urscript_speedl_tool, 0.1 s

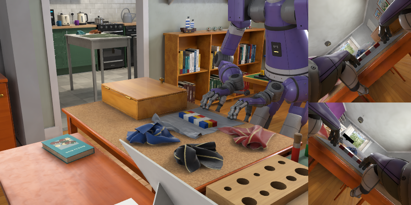R 262 464 1350, -47 82 -32, -59 -57 -57, 75, tips 15 2 124, 21 92 125, 4 92 125, -12 92 122. L 349 464 1217, -47 82 -33, 75 57 35, 75, tips 15 -2 125, 21 -92 125, 4 -92 125, -12 -92 121. Base. Camera 1239, 0 30 95, 100 1 0

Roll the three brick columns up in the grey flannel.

speedl(in_tool([-0.005, -0.007, 0.024, 0.00, 0.00, 0.00]), a=5) # right
rq_move(57) # right
set_thumb([0.000, 0.000, 0.000]) # right
set_index([0.000, 0.000, 0.000]) # right
set_middle([0.000, 0.000, 0.000]) # right
set_ring([0.000, 0.000, 0.000]) # right
speedl(in_tool([0.000, 0.003, 0.021, 0.00, 0.00, 0.00]), a=5) # left
rq_move(57) # left
set_thumb([0.000, 0.000, 0.000]) # left
set_index([0.000, 0.000, 0.000]) # left
set_middle([0.000, 0.000, 0.000]) # left
set_ring([0.000, 0.000, 0.000]) # left
set_base([0.000, 0.000, 0.00])
